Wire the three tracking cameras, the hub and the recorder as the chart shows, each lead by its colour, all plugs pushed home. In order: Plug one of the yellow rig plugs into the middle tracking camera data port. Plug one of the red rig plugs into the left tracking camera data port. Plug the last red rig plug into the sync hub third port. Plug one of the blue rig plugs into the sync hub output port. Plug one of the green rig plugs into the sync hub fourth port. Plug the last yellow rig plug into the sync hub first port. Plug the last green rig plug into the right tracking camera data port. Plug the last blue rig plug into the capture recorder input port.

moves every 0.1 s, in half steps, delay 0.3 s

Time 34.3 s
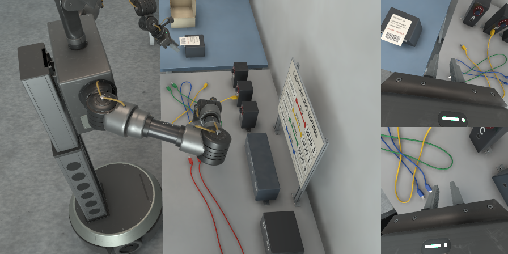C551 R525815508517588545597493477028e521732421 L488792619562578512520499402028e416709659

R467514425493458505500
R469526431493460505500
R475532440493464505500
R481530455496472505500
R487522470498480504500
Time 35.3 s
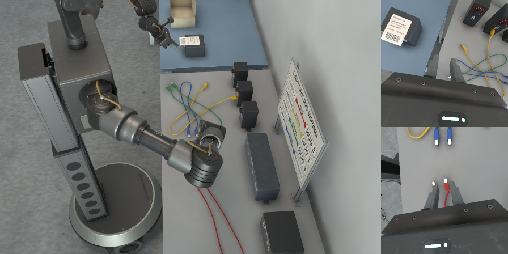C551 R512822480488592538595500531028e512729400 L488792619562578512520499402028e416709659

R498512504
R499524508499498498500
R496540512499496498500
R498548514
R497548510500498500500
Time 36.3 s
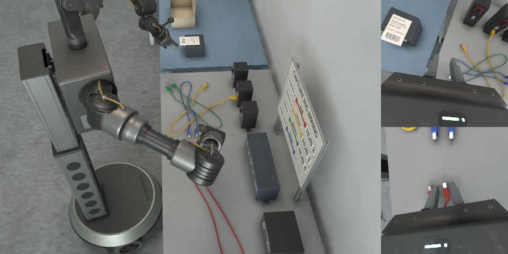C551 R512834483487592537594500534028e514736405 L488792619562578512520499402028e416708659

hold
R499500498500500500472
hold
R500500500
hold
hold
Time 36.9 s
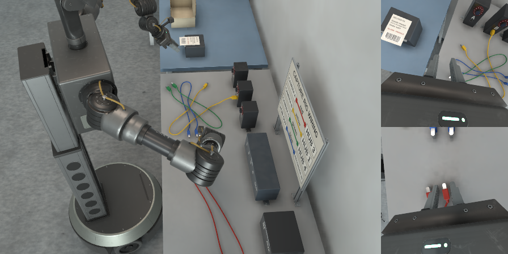C551 R512836483487592537594500534028e514738406 L488792619562578512520499402028e416709659

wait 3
R500488500 L502500486497498500497
R500474500e502480496 L506502467493496497500
R502458506501504502500e504472495 L512504438488494494500
R502452513502510506500e504472495 L520504413481490491500
R507456524504518512500e505482504 L523504394476488490500
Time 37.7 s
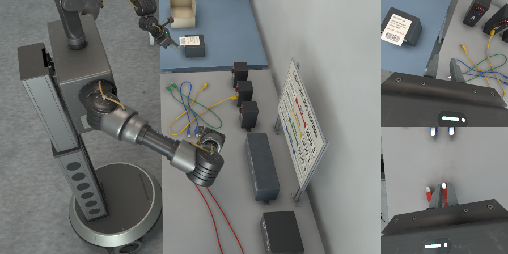C551 R512836483487592537594500534013e514738406 L488792618562578512521499402028e416708659

R510464535505524518500e506490508 L524504388475486488500
R511472541508530521500e505500511 L525504385475486488500
R512476545508534521500e505502511 L524506384475486488500
R514476544508534521500 L525504385475486488500
R514476544508534521500 L525504382473486489500
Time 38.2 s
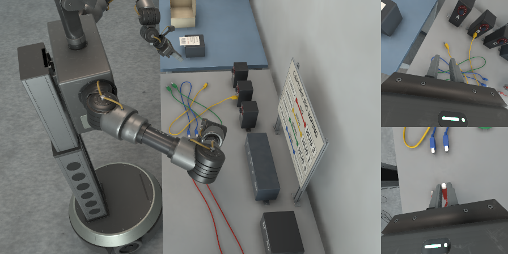C551 R513826488485590541597506523013e515733406 L493793597567574506528482406025e438708649

R512476545508534521500 L525502385473486489500e613484326
R512478545508534521500 L523502386475486488500e599488296
R513476547508534521500 L525502385474486487500e578486277
R515474546508534521500 L526502384474486487500
R515474546508536521500 L525504385475484488500
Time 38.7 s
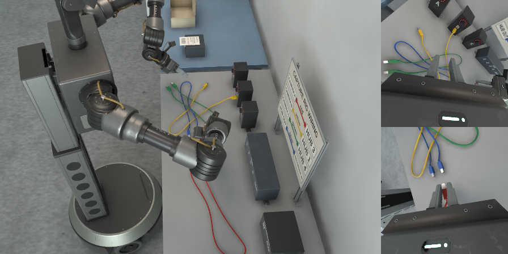C551 R516820499482584551597524495013e516734408 L499794569573568498536459416025e468704615

R514476544508534521500 L525504390475484488500
R513476547508534521500 L529506402476486490500
R516476547508534521500 L532512417480488492500
R516478547508534521500 L537518445487492495500e504536495
R518478546508534521500 L538522466492496496500e505542535
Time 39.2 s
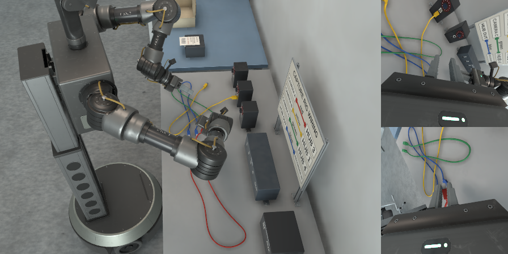C551 R520814510483577562585543470013e517737411 L505795540580559494540438432025e480704565

R516476547508534521500 L534518486496498498500e508536553
R515476546508534521500 L524514496e506528547
R515476543507534520500 L511506502
R512478538507530520500 L503502500
R509482530506524515500
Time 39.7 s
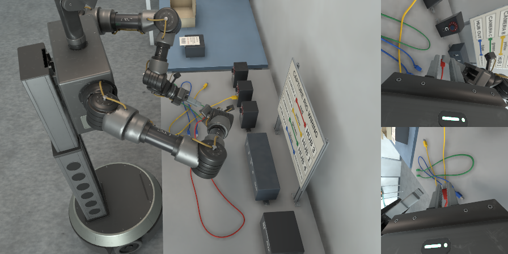C551 R524808521489570571564560451013e517740414 L514799526584555493541430442025e481713563

R507490520504516509500
hold
R501498504501502502500
hold
hold
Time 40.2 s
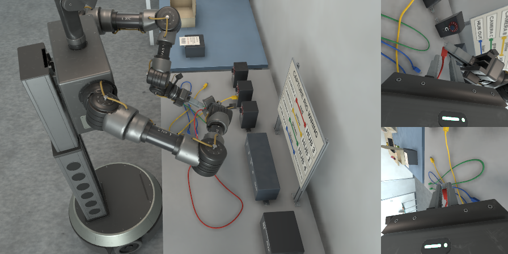C551 R527804530496565576542570442013e518743418 L516800526584554492541430442025e481715567

hold
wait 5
L507506500e500508514
L514512500e504516527
L524518500e500524542
L527520501500500497500e502526538
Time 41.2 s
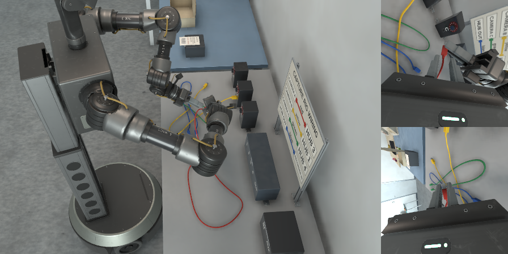C551 R527803530496565576541571442013e517743418 L516800526583555492541430442025e481715567

L526518499e501520529
L520514498e501512519
L512508499e501504512
Le501498504
L500498500
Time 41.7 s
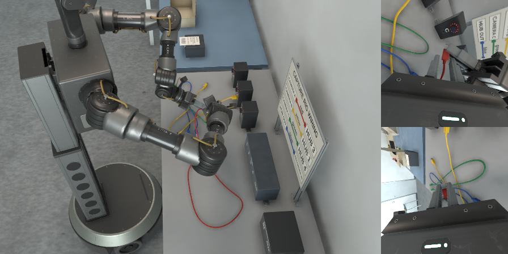C551 R527803530496565576541571442013e517743418 L522804526584554493540429442025e481720574

L499500498500500500475
hold
L500500500
hold
R500498500500500500515
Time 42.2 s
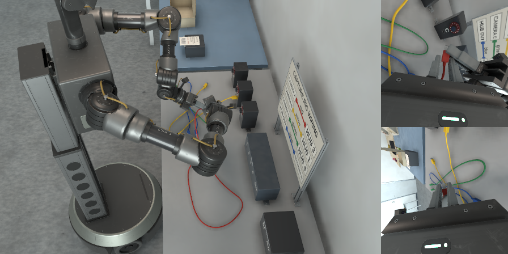C551 R527803530496565576541571442013e517743418 L523805526584554493540429442016e481720575

hold
hold
R500500500
R500500497
R500492490 Le501504509
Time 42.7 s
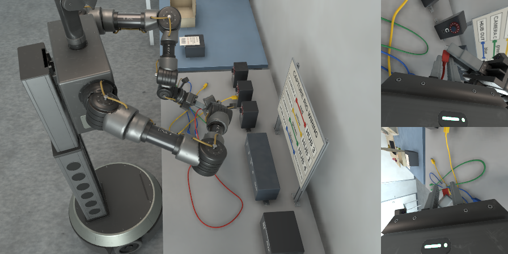C551 R527803530496565576541571442028e517743418 L523805526584554493540429442015e481720575

R500482478497500500500 L499500506501502502500e497504519
R502472464495502496500 L503504522507506503500e497494534
R504470453491504491500 L505510543512510504500e496482547
R506472452487506485500 L511514568520514508500e489472568
R505480455482508478500 L513520588527518511500e483474587
R506488459478508476500 L517522601530522511500e479482603
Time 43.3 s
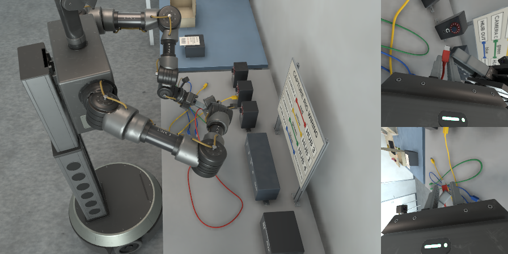C551 R527801526497566575541569441028e517740414 L523806528584555493540431440015e481721578

R507492461476510473500 L517524605530524511500e469494609
R506494464476510473500 L517524605532524511500e462508607
R508492463475510471500 L517524605532524511500e457516603
R507494461473510472500 L517524605532524511500e454524598
R507492461473510472500 L517524608532522511500e451528590
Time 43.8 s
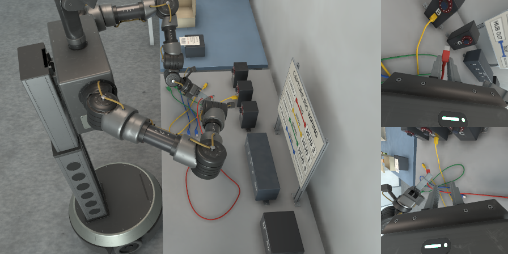C551 R529796515514575564548552429028e517732409 L527810549578562493534449421015e477717600

R505490462475510471500 L517524608532522511500e448534580
R507490461476510473500 L517524605532522511500e452534568
R505492462477510474500e522456563 L519526604532522511500e452536558
R506492467478510476500e521446576 L520526598529520509500e464532542
R507492475482508481500e518446571 L524530583523516508500e478528525
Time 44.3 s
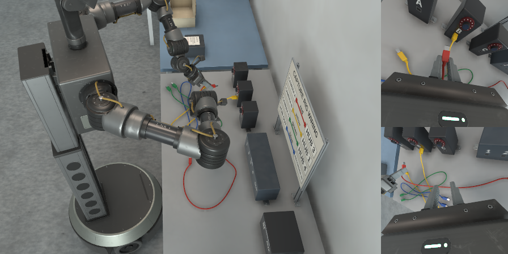C551 R530794505538581545550523417028e520724415 L531816575570571497520476405015e465722622

R506494484486504488500e510458556 L530534564515510504500e485534510
R503498490e506474533 L534536545508506501500e497538495
Re503488518 L533536530e502534489
R499500498500502500500 L527526518
L519518509
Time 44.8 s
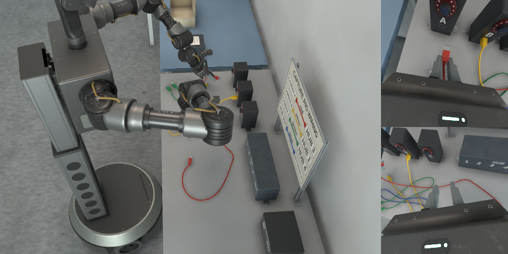C551 R532792498555578530547501412028e524714429 L537824597564577503506498400015e458731631

R498500501 L511508505
L504504502
hold
hold
L507500500
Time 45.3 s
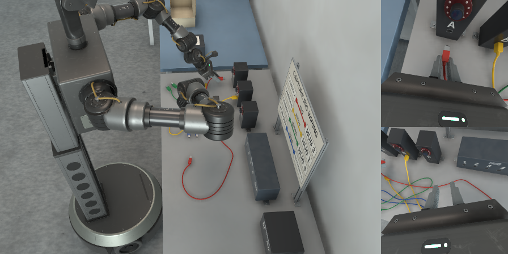C551 R532792498556578529546500411028e524712431 L543830602564577503505500400015e458736629

L517500500500498500500
L527500501
L534500500
L534498500
L531498503
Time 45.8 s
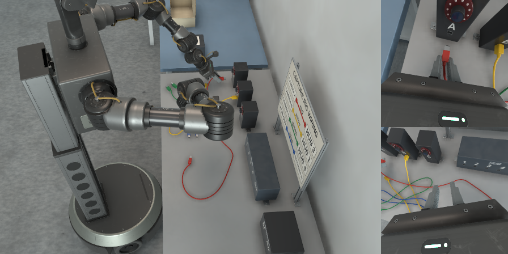C551 R532792498556578529546500411028e524712431 L544830602564576504506500400015e459737628

L526498502
L521500502
L516500501
L512500499
hold
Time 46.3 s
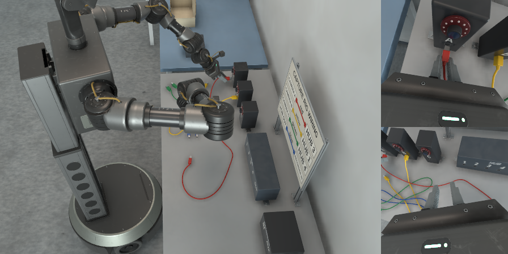C551 R532792498556578529546500411028e524712431 L552830602564577504506500400015e463738622

hold
hold
L507498500
L511498502
L516500501
L517500500
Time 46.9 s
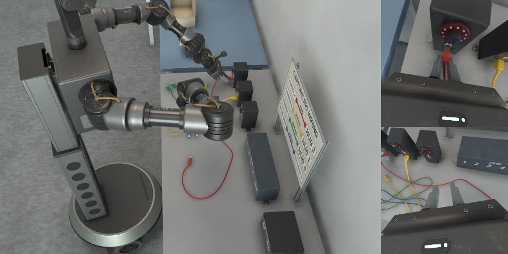C551 R532792498556578529546500411028e524712431 L554830602564577504506500400015e464739621

L520502501
L523502501
hold
hold
L506500501
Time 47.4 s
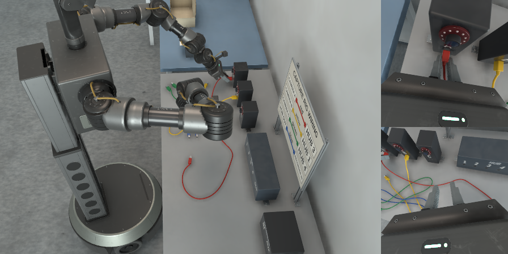C551 R531791498556578529546500411028e524712431 L555830602564577504506500400015e465740619

L500498500
L497498500
L496498498
L496496498500500500500
R499498498
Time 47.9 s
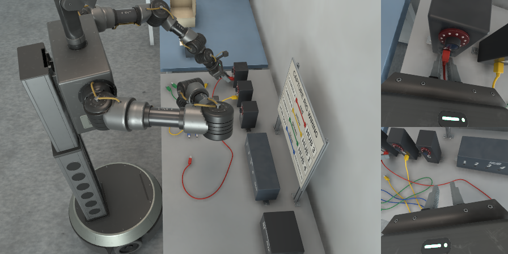C551 R532792498556578529546500411028e524712431 L556830602564577504506500400015e465740619

hold
hold
hold
hold
L494498499500500500510
hold
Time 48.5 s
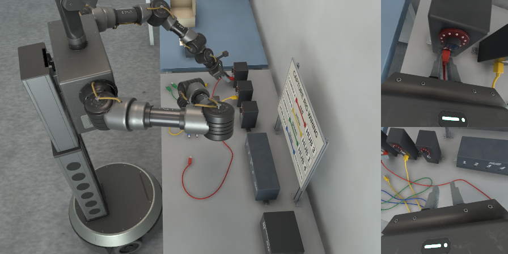C551 R532792498556578529546500411028e524712431 L556830602564577504506500400015e465739619

hold
hold
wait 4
R503500493 L496494501
R508500480e493486473 L487482499
R515500455e482488432 L477466494500502500503
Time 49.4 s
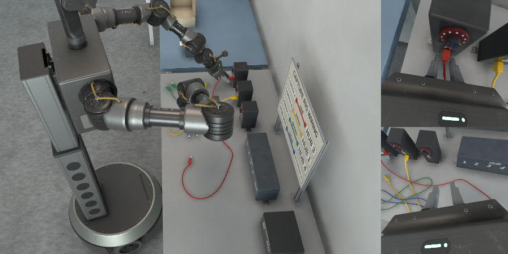C551 R532792498556578529546500411028e524712431 L555830602564577504506500400025e464739620

R522498431 L465454488500508500500
R529498409 L464448476500516500500
R535500397 L469454466500526500500
R540500389 L474466452501534502500
R539500392502498499500 L475478437501536502500e499470506
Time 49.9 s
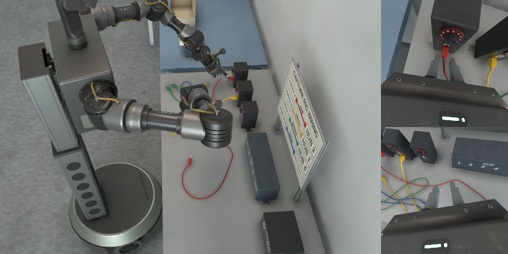C551 R535792490556578529546500411028e521711419 L551825601564577503504500400028e462734625

R537498396 L471486420501536502500e505478497
R534498403 L464492403501536502500e511486488
R529500416 L462494393498534501500e515488482
R522500441 L460496387498534501500
R513500466 L459500385500532500500
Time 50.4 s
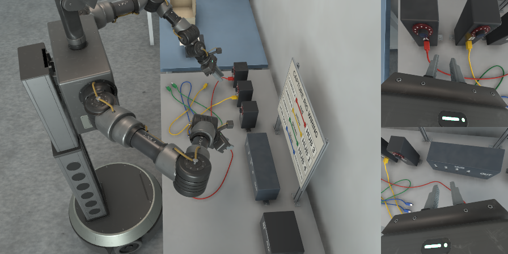C551 R544792464556578529547500412028e501718384 L544817588562577487478501402028e460726629

R505500487 L458500388501532502500
L458498388500532503500
R500498500 L458496388500534503500
L457496386500534500500
L457498386500534500500e529496448
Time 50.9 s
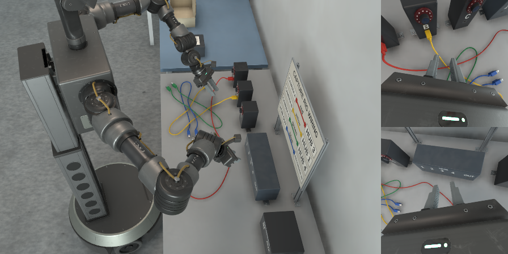C551 R549792451556578530547500412028e490719373 L534816560555578470451501413028e465725622

L455498387500532500500
L456496389501532502500
L455496387501532502500
L456496389501532502500
L454498388501534502500
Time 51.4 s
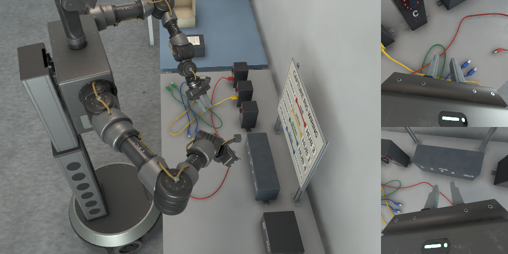C551 R549792451556578530547500412028e490720373 L524815532544578456429501430028e472724610

L456496389500534500500
L456500389498534501500e519502419
L457508396500532503500
L461518405501534502500e508522428
L465528419500534500500e502544440
